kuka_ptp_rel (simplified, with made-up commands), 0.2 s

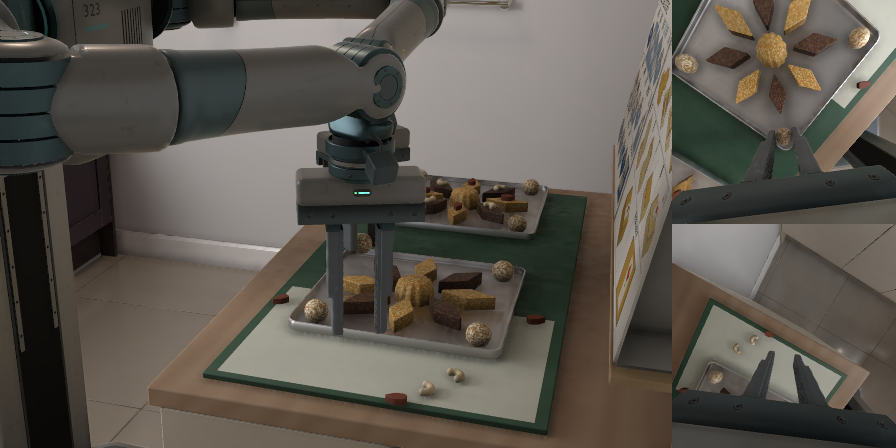R joints 90 51 -94 110 -91 86 -53, 574 -282 94, 0 0 -100, -93 -37 -1, 35. L joints 91 26 -103 121 84 -78 50, 476 70 46, 0 0 -100, -71 -71 0, 29. Torso joints 660. Base. Camera 815 -1119 518, -29 90 -34, 95 31 0

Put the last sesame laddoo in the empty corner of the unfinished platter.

L: PTP_REL {A1 -0.81, A2 -0.11, A3 -0.52, A4 -0.41, A5 -0.96, A6 0.36, A7 -0.61}
L: GRIP(27.8)
